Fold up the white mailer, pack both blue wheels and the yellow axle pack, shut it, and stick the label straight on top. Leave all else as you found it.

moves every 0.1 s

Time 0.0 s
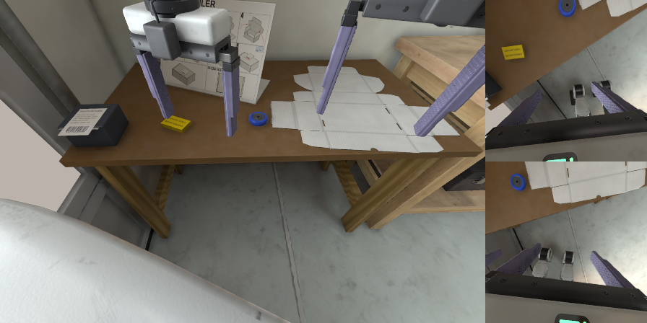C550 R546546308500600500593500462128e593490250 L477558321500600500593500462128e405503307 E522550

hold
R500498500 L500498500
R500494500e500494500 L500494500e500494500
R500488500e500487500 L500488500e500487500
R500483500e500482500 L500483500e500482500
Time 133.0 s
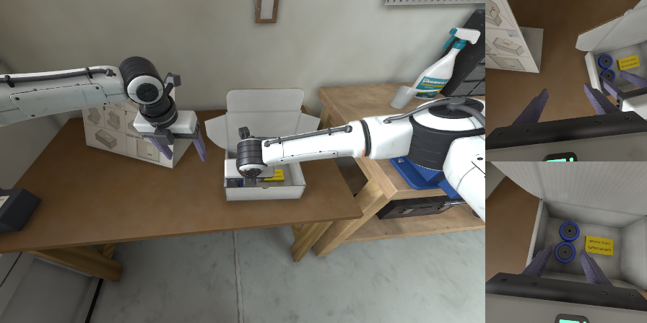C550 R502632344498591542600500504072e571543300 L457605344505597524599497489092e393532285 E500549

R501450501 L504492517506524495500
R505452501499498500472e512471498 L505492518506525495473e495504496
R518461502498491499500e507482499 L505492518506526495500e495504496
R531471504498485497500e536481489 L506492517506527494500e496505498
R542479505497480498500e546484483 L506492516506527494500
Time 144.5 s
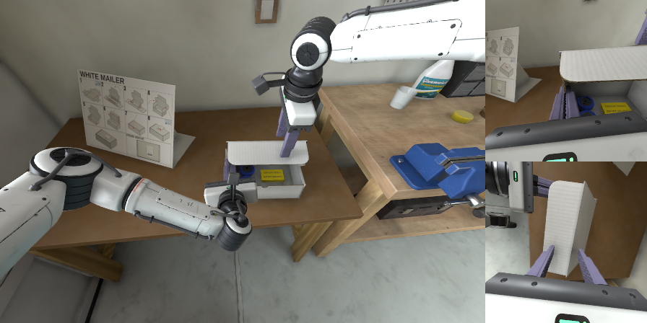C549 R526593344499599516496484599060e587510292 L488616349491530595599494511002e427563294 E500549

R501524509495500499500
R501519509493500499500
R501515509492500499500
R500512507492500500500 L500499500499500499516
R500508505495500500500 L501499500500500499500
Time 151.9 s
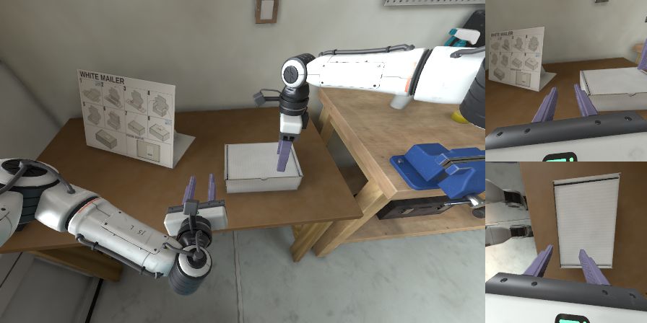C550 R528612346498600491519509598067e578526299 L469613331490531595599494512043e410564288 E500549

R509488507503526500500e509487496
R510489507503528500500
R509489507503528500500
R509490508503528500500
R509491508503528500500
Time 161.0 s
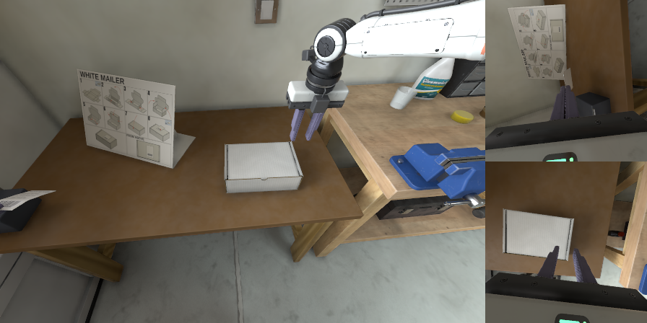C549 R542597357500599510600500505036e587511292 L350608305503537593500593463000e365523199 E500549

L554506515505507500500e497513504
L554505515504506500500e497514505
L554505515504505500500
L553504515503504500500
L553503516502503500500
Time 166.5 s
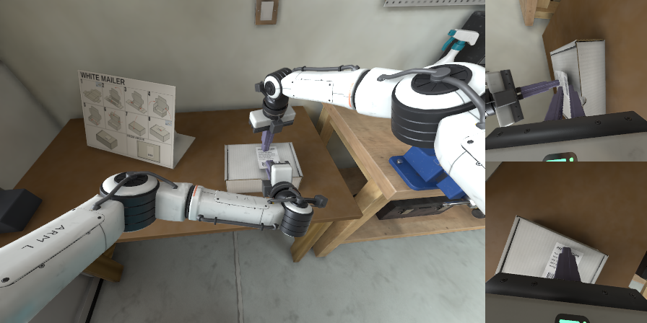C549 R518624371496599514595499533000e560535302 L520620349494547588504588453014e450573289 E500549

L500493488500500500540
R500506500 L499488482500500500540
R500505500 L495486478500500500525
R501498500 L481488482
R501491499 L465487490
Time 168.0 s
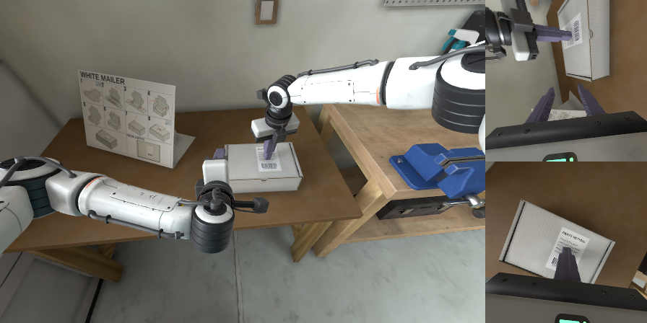C549 R519623361496599514595500533000e569527301 L484602337495546588504589454060e413564290 E500549

R500499499
R500492498
R500487494
R501488487
R502495481
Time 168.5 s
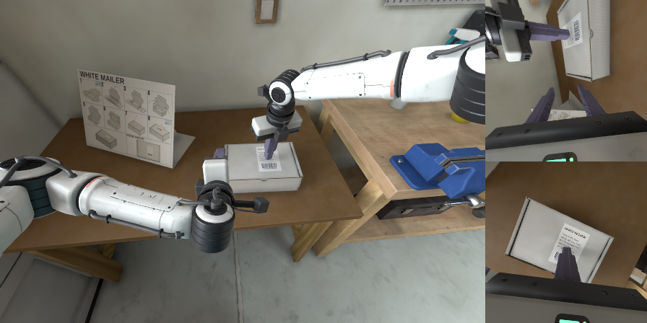C549 R520619358496599514595500533000e572524300 L484602337495546588504589454060e413564290 E500549

R502501478
R501507484e506493497
R500511493
R499513498
R500513500e501513502
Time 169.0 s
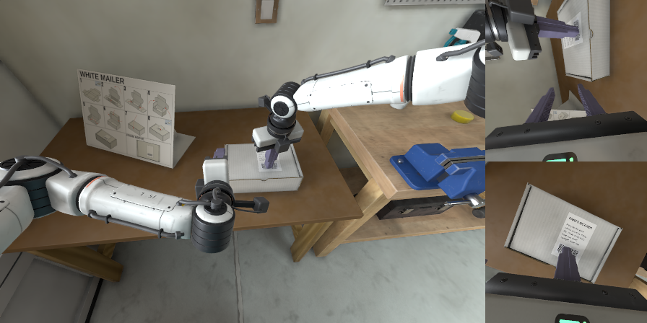C550 R520623351496599514594500533000e574522299 L484602337495547588504589454060e413564290 E500549

R500508500e503511501
R501505500e502505500
R501498500e504501499
R501489500500500500540
R502473500500501501540
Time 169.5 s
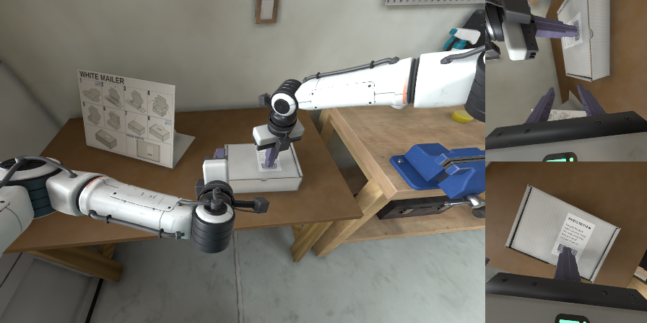C550 R520620351496599514595500533000e576524299 L484603337495547588504589454060e413564290 E500549

R506461499499502500540
R517461499496507499540
R527466499493511499540
R531470500492513499532e511486492
R530473499493513499500
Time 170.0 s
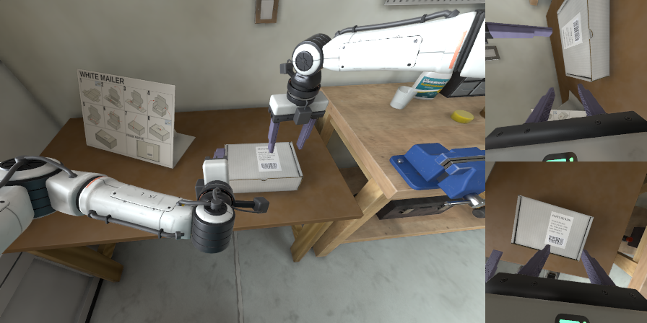C550 R532601351498600505599501516080e583515295 L484602337495547588504589454060e413564290 E500549

R523479499494510499500
R516486500496507499500
R508494500
R502498500499501499500
R500500500
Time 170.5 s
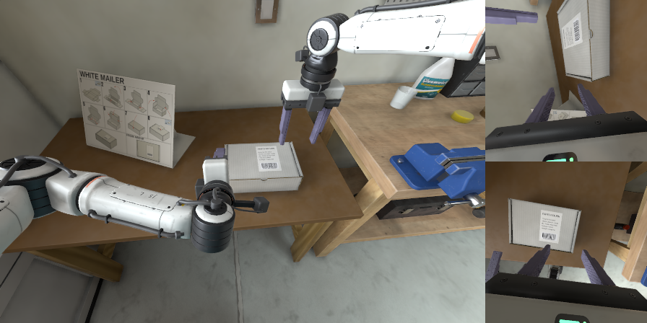C549 R538596351500600500600500507080e585513293 L484602337495546588504589454060e413564290 E500549

hold
hold
hold
hold
hold
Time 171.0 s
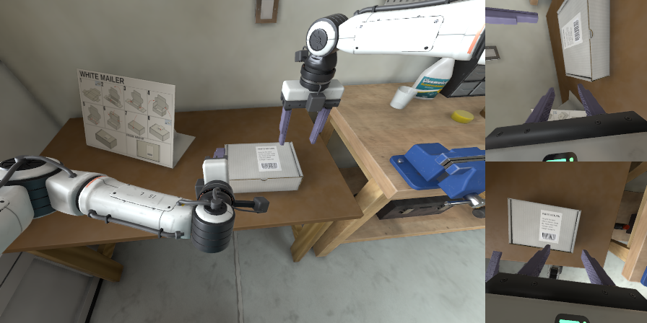C550 R538596351500600500600500507080e585513294 L484602337495547588504589454060e413564290 E500549

hold
hold
hold
hold
hold
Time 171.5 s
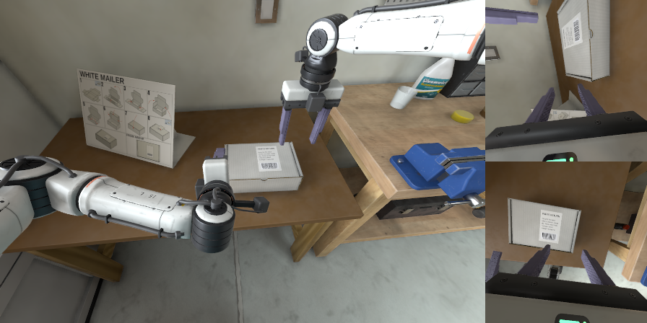C550 R538596350500600500600500507080e585513294 L484602337495547588504589454060e413564290 E500549

done
